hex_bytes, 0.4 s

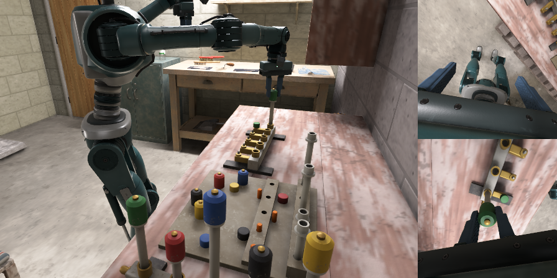R 247 269 1044, 1 100 1, -98 1 -18, 29. L -91 69 1168, 0 100 0, 25 0 -97, 110. Base. Camera 458, 0 40 92, 100 0 0

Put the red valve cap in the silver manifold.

7FC7FB7A77FC80B8019DF800800800800800800000800800800
